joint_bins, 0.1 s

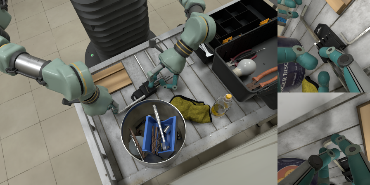R joints 81 34 -91 77 -121 96 69, 579 -208 40, -1 8 -100, -57 82 7, 29, tips 0 24 137, 17 14 154, -19 10 154. L joints 42 13 -33 81 -135 91 168, 560 -28 36, 9 -78 -62, -92 16 -34, 10, tips 0 0 146, 16 -10 108, -16 -9 108. Torso joints 207. Base. Camera 858 -147 643, -43 9 -90, 44 89 -12

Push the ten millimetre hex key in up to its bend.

128 128 128 128 128 128 128 52 128 128 128 128 128 128 128 128 128 128 128 128 128 128 128 128 42 128 128 128 128 128 128 128 128 128 128 128 128 128
